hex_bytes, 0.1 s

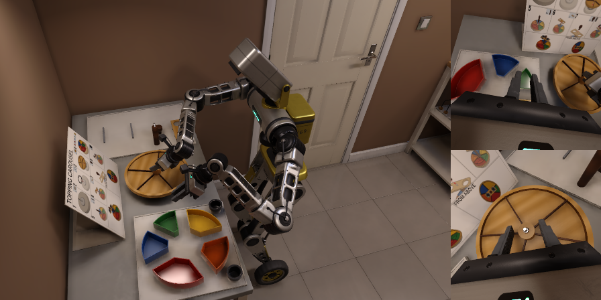R -265 1087 1083, -63 71 30, 43 0 91, 52. L -147 972 815, -70 70 -8, -11 1 99, 20. Base. Camera 1188, 2 68 74, 100 -3 0

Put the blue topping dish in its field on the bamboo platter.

8B58897C78598007A486A7B779E8C47567DC8B5D21800800800
